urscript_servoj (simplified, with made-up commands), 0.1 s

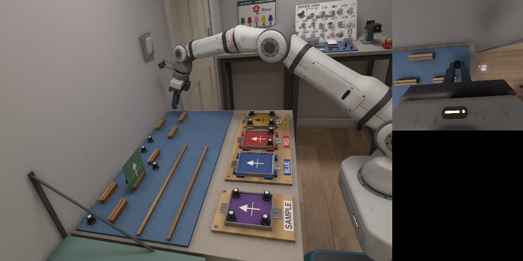R joints 27 53 50 10 58 -28, 774 -330 64, 36 -2 -93, -5 -100 1, 13. Torso joints 415. Base. Camera 403 676 506, 25 -84 -48, -97 -21 -13
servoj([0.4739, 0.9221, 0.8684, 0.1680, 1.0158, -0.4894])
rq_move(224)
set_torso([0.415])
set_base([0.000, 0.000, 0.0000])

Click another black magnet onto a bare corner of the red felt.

servoj([0.4697, 0.7495, 1.1837, 0.1831, 0.8783, -0.5152])
rq_move(254)
set_base([0.000, 0.000, -0.0003])
